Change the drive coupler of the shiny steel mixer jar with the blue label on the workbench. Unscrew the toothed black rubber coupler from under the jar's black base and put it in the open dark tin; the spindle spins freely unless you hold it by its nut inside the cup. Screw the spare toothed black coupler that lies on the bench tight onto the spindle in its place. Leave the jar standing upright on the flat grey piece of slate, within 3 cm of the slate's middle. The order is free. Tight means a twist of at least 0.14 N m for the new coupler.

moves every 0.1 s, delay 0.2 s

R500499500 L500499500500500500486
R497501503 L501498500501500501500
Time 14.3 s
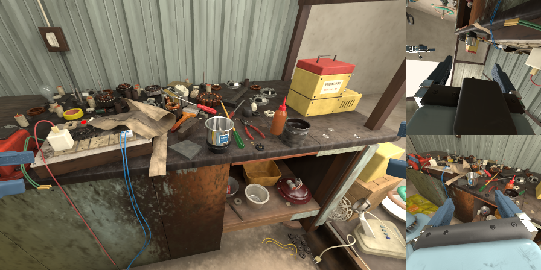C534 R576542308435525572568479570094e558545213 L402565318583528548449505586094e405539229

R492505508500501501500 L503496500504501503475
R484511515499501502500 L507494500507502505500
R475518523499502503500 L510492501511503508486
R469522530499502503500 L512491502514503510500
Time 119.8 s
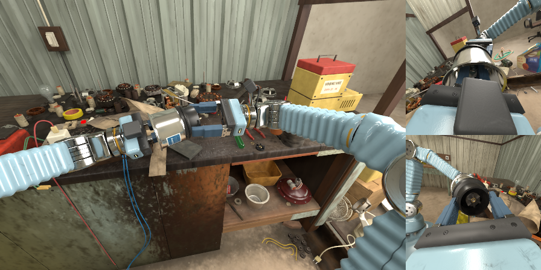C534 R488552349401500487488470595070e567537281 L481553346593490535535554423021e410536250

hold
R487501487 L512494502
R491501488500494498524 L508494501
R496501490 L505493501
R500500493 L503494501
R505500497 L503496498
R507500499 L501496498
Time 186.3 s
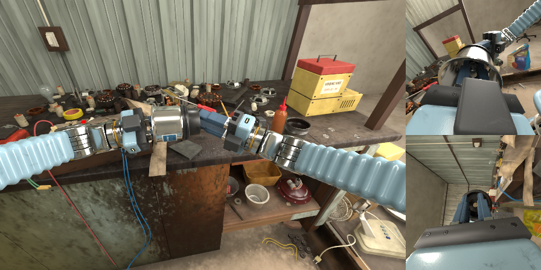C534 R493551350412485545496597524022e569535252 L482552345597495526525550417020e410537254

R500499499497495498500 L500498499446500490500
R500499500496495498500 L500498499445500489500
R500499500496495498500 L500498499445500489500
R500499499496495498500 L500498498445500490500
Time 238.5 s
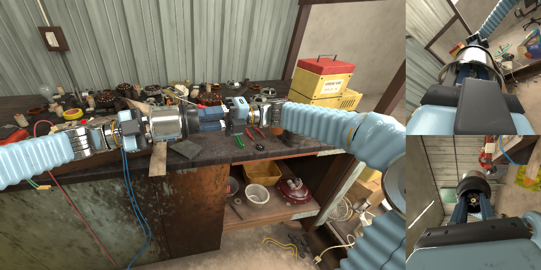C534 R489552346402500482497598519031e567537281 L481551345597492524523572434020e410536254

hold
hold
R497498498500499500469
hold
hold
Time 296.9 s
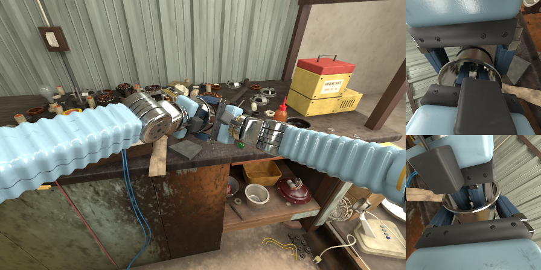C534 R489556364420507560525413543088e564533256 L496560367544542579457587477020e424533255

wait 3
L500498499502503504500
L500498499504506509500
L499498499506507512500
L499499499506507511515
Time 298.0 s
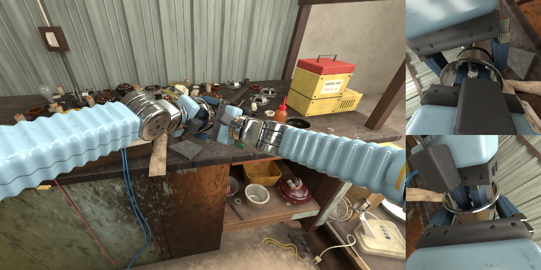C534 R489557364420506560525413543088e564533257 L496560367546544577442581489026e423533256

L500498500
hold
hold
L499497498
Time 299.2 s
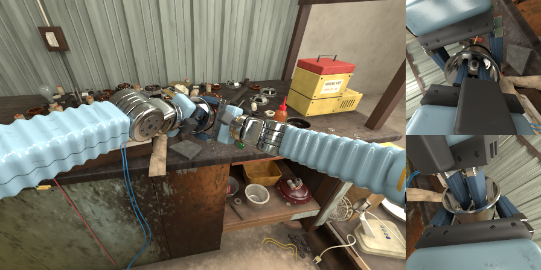C534 R489557364420507560524413543088e564533257 L492555360546543578442581490025e419533248

L481481466
L476483462
L471484458
L469484456
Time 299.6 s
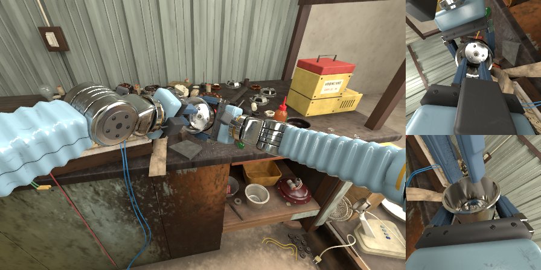C534 R489557364420507560524413543088e564533257 L486549349546542578442581490029e415534238

L468485455499500500504e485516457
R499499500498501501500 L468485454
R498500502496501503500 L468485454
R497501504492502506500 L468485455
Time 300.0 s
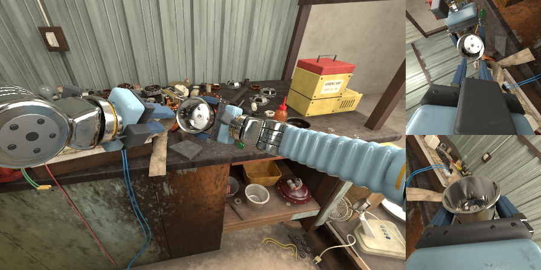C534 R489557364420507560525413543088e565533257 L472542329546543578442581490033e406542215

R496503506488503508500 L469485457
R494503506486503509500 L474487464
R494504507486503510500 L481491474500500501503
R495504508485504510500 L491495486
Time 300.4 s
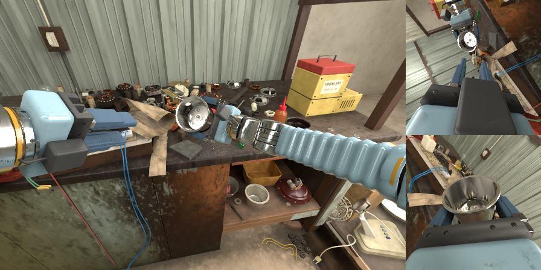C534 R488558366421508561532421552088e565533259 L460537313546543578442581490033e401549205

R495504508485504510500 L497497495
R495504508485504510500 L500498499499500500495
R494505508485504511500
R494504507485503511500
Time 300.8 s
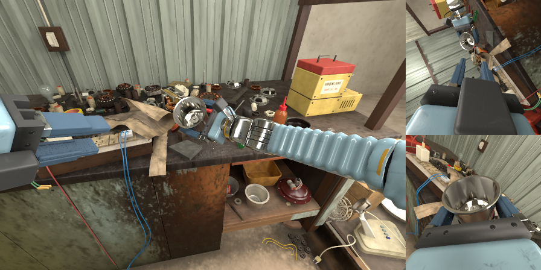C534 R485560370423511563545439565088e566533264 L455535307546543578442581490036e399553201

R494504507485503510500
R495504507485504510500
R494504507485504510500
R494504507485503510500
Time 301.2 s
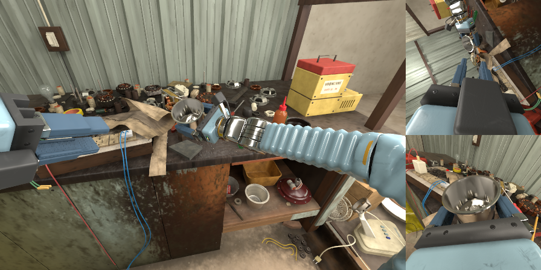C534 R482564374425514564557466575088e566534270 L455535307546543578442581489031e399552201

R494505507486503510500
R495508507488503508500
R495512506490502506500
R495515505495501504500
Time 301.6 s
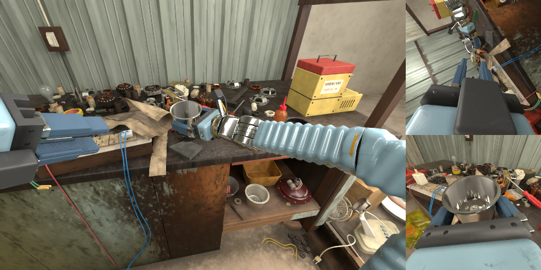C534 R480566377425517565563488576088e566535274 L455535307546543578442581489031e399552201

R496517503498501502500
R497514502
R498509501
hold
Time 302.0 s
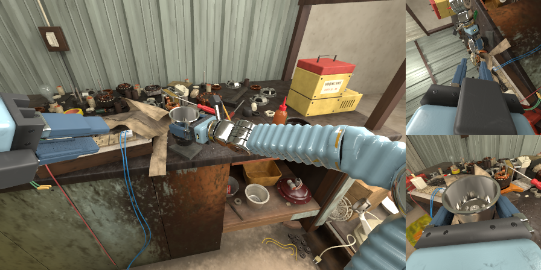C534 R478574380426518565566500575088e566536281 L455535307546543578442581489031e399552201

hold
R501498499
hold
hold
hold
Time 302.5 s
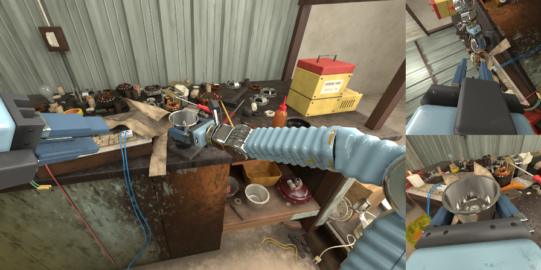C534 R477576380426519565566499575088e566537282 L455535307546543578442581489031e399552201

hold
R501497499 L501500499
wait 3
R501500499499500498500
R503502499498500496500
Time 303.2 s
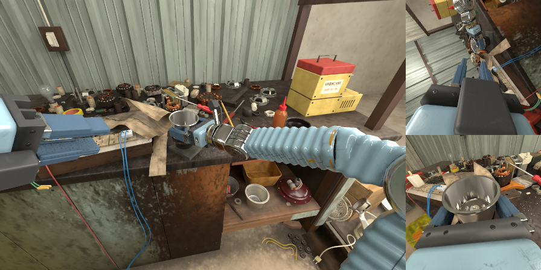C534 R477576380426519565566499575088e566537282 L455535307546543578442581489031e399552201

R504504499497500495500
R504505499497500495500
R503506499
R501505499499500499500
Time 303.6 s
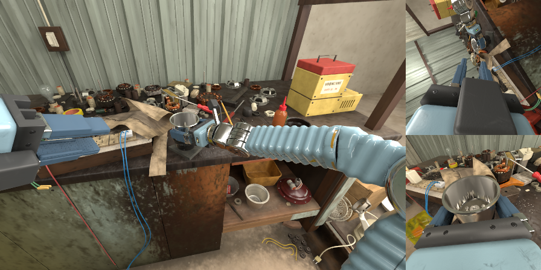C534 R478578380427526564566498575088e566537282 L455535307546543578442581489031e399552201

R500504499
R500503499
hold
hold
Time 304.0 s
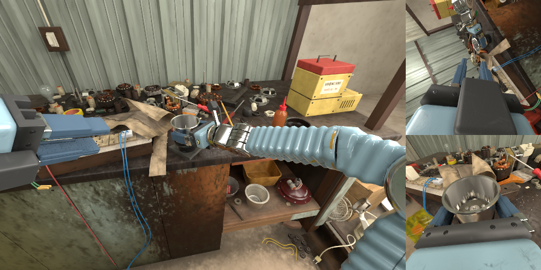C534 R479579380427526564566498575088e566537282 L455535307546543578442581489031e399552201

R500503500
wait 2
R500501500499500499514
R500500500
hold
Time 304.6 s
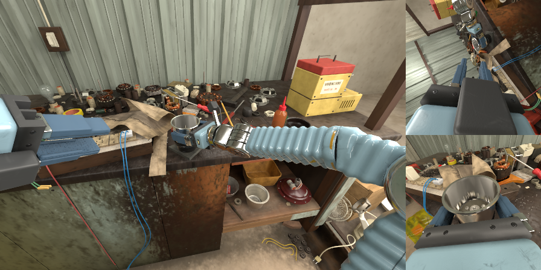C534 R479580380428527564566498575094e566537282 L455535307546543578442581489031e399552201

R501498498
R503498496
R505498494
R509498491
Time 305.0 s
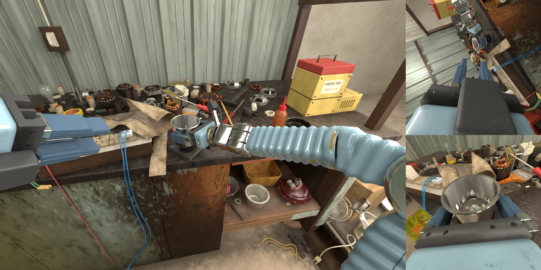C534 R479580380428527563566498575094e566537282 L455535307546543578442581489031e399552201

R514499488
R517498485
R519498483
R522495481
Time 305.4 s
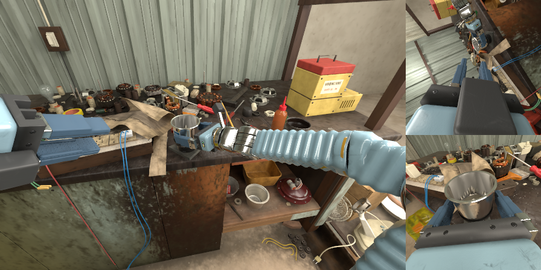C534 R484580375428527563566498575094e567535275 L455535307546543578442581489031e399552201

R524492479
R527487475e489495456
R530484473
R531483473 L500498499
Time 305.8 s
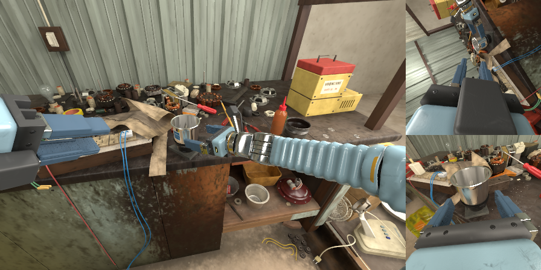C534 R492578368428527564566498575094e566534264 L455535307546543578442581489031e399552201

R528483475
R521486481
R514490487
R507495494
